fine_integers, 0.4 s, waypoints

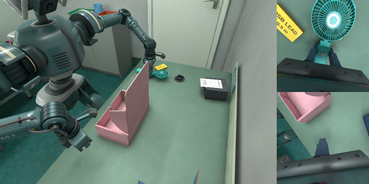R 364 -271 155, 0 20 -98, 95 -30 -6, 0. L 345 399 28, -1 1 -100, 6 -100 -1, 38. Base. Camera 700 -461 676, -35 66 -66, 90 42 -6
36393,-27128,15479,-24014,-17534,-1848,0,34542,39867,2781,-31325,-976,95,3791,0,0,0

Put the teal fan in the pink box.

36383,-27141,15479,-24012,-17533,-1853,19,34568,39856,10270,-31322,-977,64,27,-19,0,1
